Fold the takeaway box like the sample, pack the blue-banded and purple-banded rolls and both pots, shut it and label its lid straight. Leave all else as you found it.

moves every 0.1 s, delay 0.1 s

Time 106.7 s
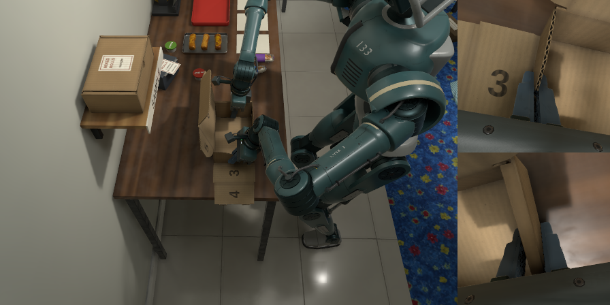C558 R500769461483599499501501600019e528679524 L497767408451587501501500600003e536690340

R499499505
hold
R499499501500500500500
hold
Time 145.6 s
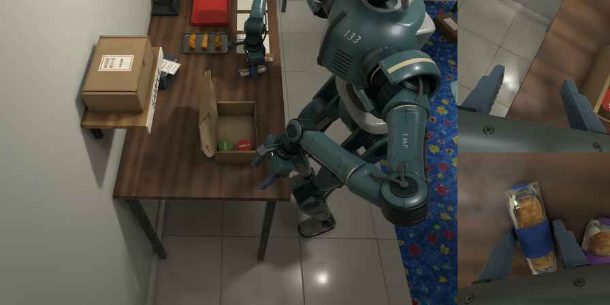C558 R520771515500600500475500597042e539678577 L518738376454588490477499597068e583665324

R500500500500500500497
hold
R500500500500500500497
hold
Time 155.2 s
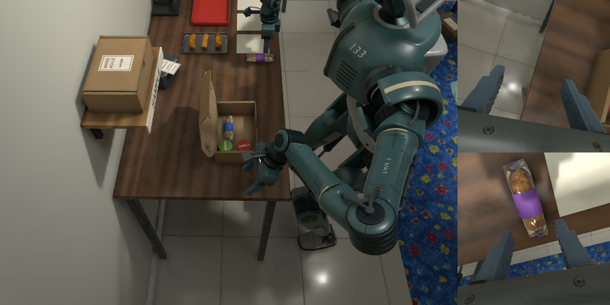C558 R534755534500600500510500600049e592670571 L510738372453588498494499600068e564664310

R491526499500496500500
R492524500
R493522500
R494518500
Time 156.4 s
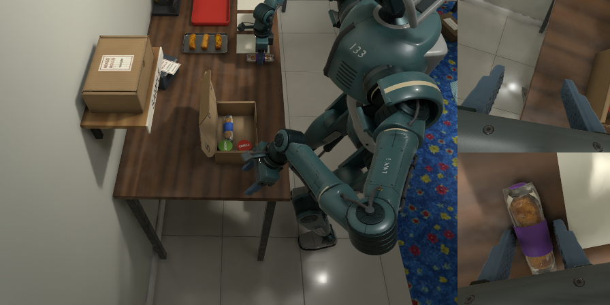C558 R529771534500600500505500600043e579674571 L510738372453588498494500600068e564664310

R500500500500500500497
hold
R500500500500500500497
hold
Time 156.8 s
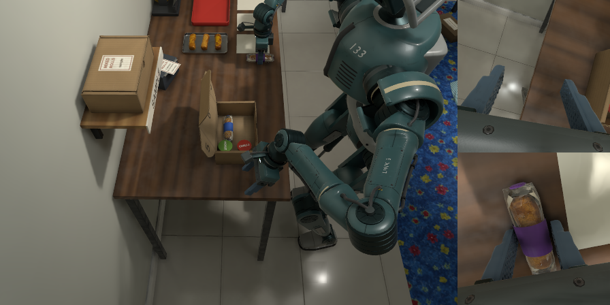C558 R529771534500600500505500600037e579674571 L510738372453588498494500600068e564664310

R500500500500500500497
hold
R500500500500500500497
hold
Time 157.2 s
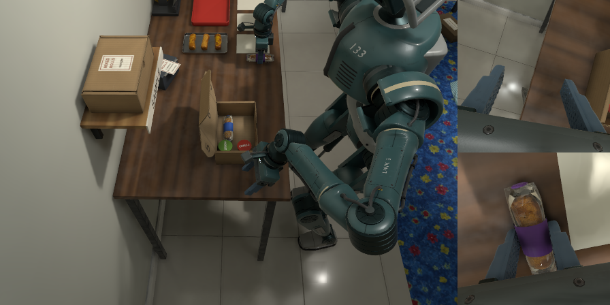C558 R529771534500600500505500600032e579674571 L510738372453588498494500600068e564664310

R500500500500500500497
hold
hold
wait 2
R504481500
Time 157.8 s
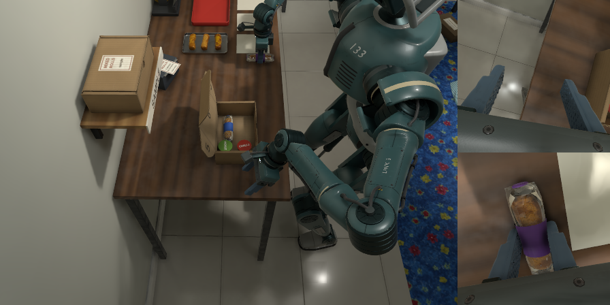C558 R529771534500600500505500600030e579674571 L510738372453588498494500600068e564664310

R507463497500501500500
R505459484500509500500
R501463468500518500500
R492473456500525499500
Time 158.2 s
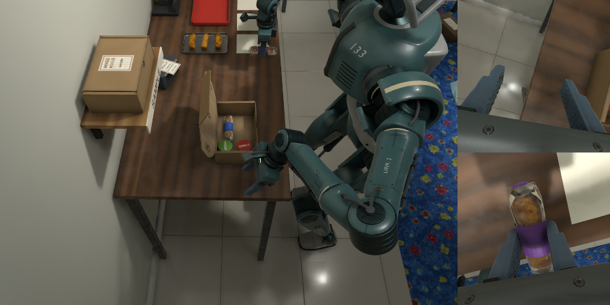C558 R531756529500600500515500599030e586671571 L510738372453588498494500600068e564664310

R484482449500529499500
R480486445500531500500e440505488
R480486444500532500500
R480485446500532500500
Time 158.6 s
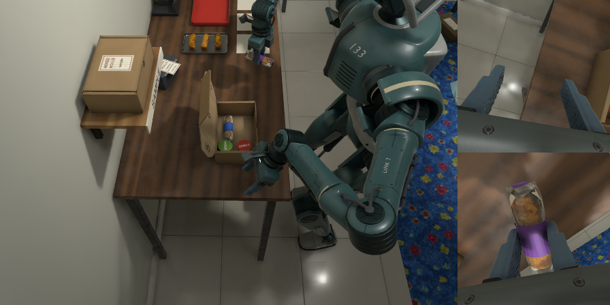C558 R524748506500600500555500584030e567674568 L510738373453588497494500600068e564664310

R481486445499533500500
R480489445499533500500
R480493445499533500500e448501458
R480501445500533500500e453505455
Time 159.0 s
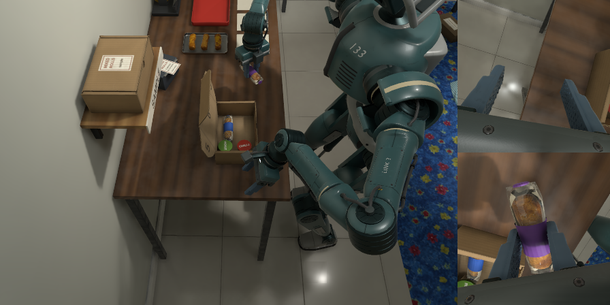C558 R516743482500600500588500547030e542675554 L510738373453588497494500600068e564664310

R481506447500531500500e460509453
R484507455499526500500
R488506467499520500497
R493504482499511501496
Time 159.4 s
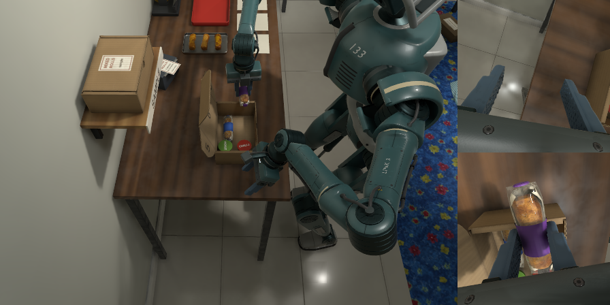C558 R508745461501600501600499507029e525678535 L509738372453588497494500600068e564664310

hold
R500500500
hold
hold
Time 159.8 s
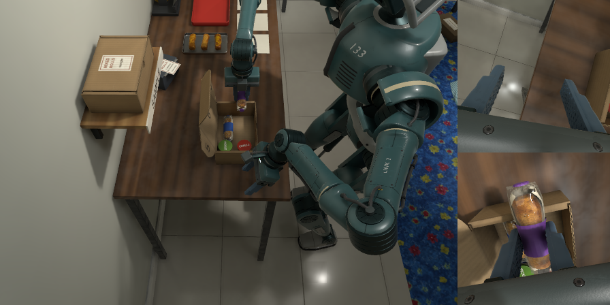C558 R508745458500600500600500501027e522679531 L510738372453588498494500600068e564664310

hold
R500502484
R501505469
R502514466500501500500
R502523474
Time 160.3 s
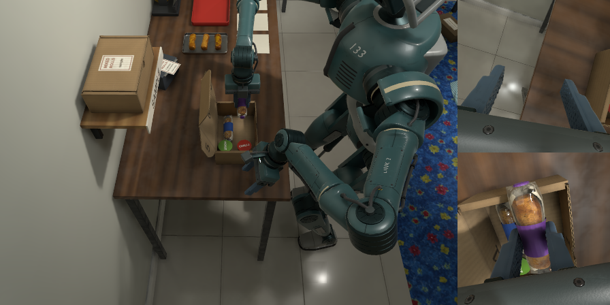C558 R508747450500600500600500501027e520680525 L510738372453588498494499600068e564664310

R503532486
R502536496500500500500
R501535499
R500531500
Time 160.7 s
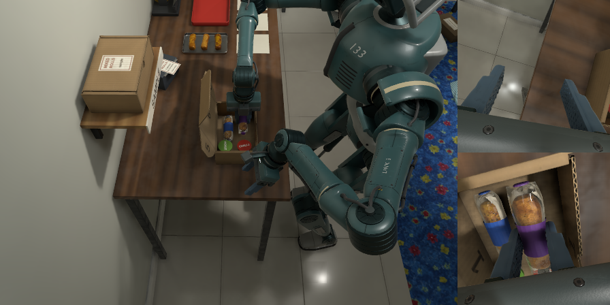C558 R509763444500600500600500500027e518690516 L510738372453588498494500600068e564664310

R500522497
R500513495500500500515
R500505496
hold
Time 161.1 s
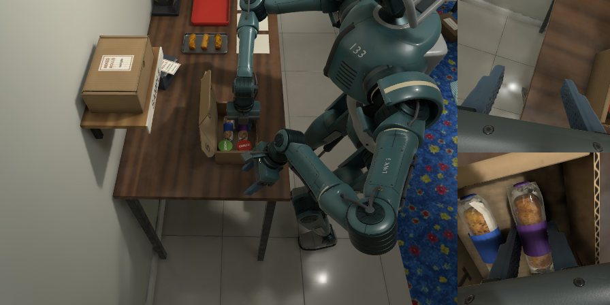C558 R509770443500600500600500500035e519693514 L510738372453588498494499600068e564664310

hold
hold
hold
R499480500 L495502502507492491497
R498459501 L490503505514484482496
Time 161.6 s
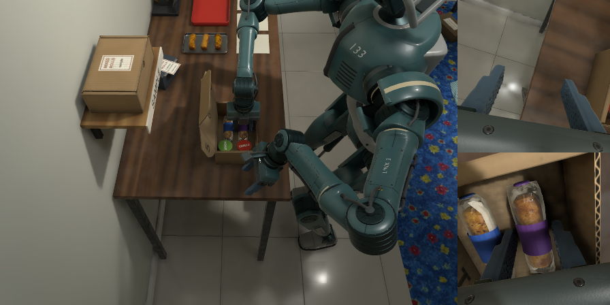C558 R509769443500600500600500500042e519693514 L510738373455589498492498600068e564664310

R496447505499500500500e496469512 L488502507517480478500
R497446512497500499500 L488502507517480478500
R496461531492501498500 L487501508517480478500
R495481549487502497500 L487500509518480478496
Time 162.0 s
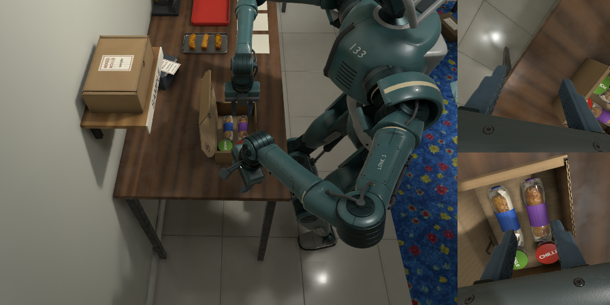C558 R508747446500600496600500500042e518682520 L504739375483598513460481590064e559663313

R494493560484503496500 L487500510518480478500
R495497560483503496503 L487500510517480478500
R495497559484502497500 L487499509517480478500
R494497561484502497500 L486498509518480477496
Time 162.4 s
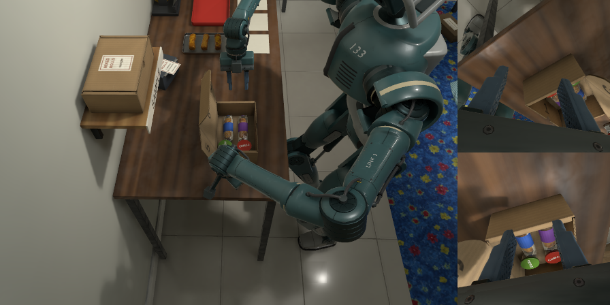C558 R505743472506596472600493497045e536681548 L497739379507592538428479567060e553666316

R495497560484502496500 L485498509518480478500
R493497560484502496500 L484497509517480478500
R481497554483503497500 L483497509517480478500e487515513
R469498544482503497503 L482497509517480479495
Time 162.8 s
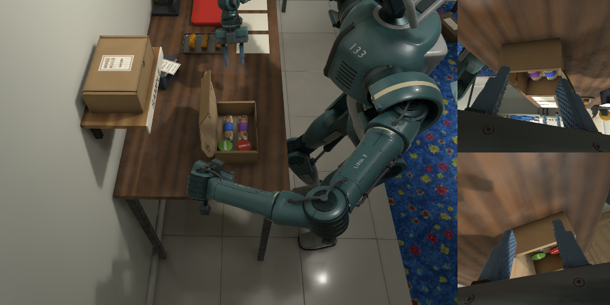C558 R502742498509586450599487495045e557679564 L491738382520573565407492537056e547674321

R458499530483502496500 L482497508516481480500
R452500515485501497500 L484497506515483481500
R453498498483502497500 L484497506515483482500
R462496480480503496500 L484497505514484482500
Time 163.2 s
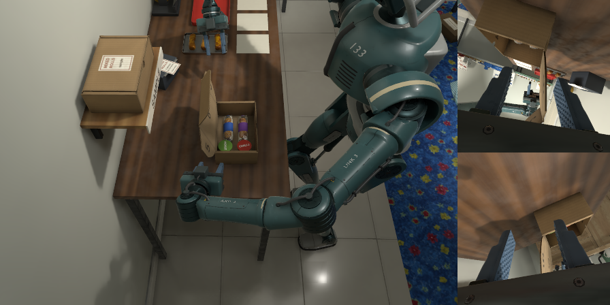C558 R483741509511569429598480496048e551683559 L483736385517549586402516511051e543682326

R481493461479503496500e478516479 L489497503510489487500
R501491446481503496500 L495499502504495495500
R512491446485502497503
R512492457488502498500
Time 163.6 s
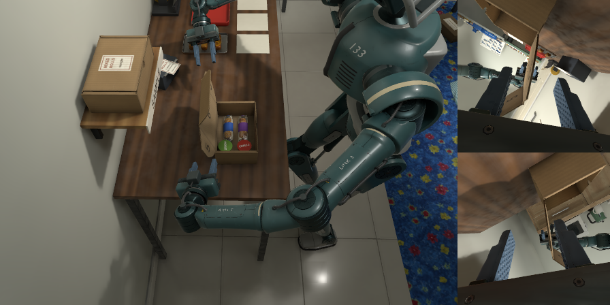C558 R477738491512545411596473499048e541691551 L479736387511536593404529500051e541687329

R507495473492501498500 L500500500500500500500
R503498489
hold
hold
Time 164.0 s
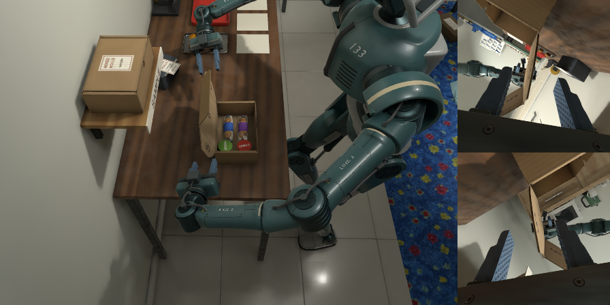C558 R480736481511536407596471500051e543694551 L479736387511536593404529500051e542687329

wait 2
R500501490504499499494 L500501510496501499494
R500501479508498498489 L500502520492502499489
R499501474509497498500 L499502525490503498500
R499501475509496498496 L499502525490503498495
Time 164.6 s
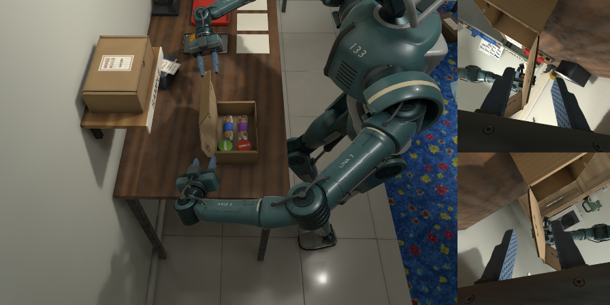C558 R480736477513541410595469500040e541693549 L479736391513541590405530500041e540686330

R500501477509496498500 L499502522491503498500
R500500480508498498464 L500501519493502498464
R500500489504499499500 L500500510496501499500
L500500503
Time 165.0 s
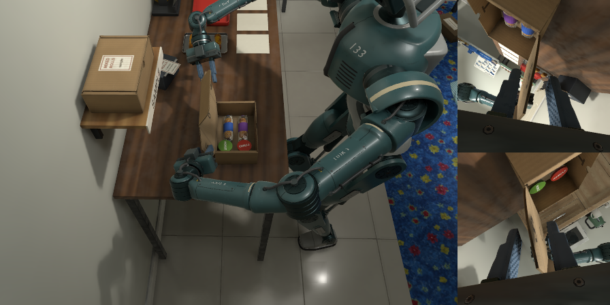C558 R480737466519552417594466500023e535691544 L478737401518552583406534499022e535682335

hold
hold
hold
hold
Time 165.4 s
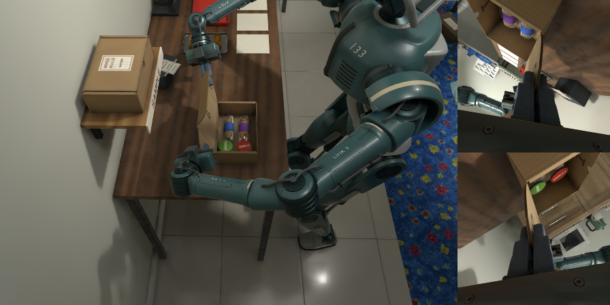C558 R480737466519553417594466501002e535691544 L478737401518553583406534500002e535682335

hold
Le502510499
Le505517498
Le504518499
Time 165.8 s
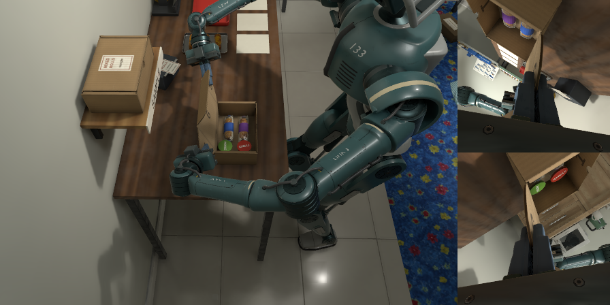C558 R480737466519552417594466500002e535691544 L478737402518553583406533500002e536683335

Re499496501 Le505517500
Le505515500
Le503516502
R501500500502503500500 L501501500499497499500e508517498
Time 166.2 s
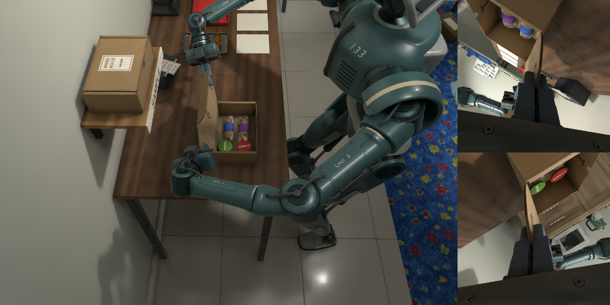C558 R480737466519552417594466501002e534690544 L478737401518553583406533499002e538691335

R503499499505512500500 L503501501495488499500e517509483
R505499499508521501500 L505500501492478500500
R507498498511526501500 L507500502490472500500
R507498498511527500500 L506500502489472499500
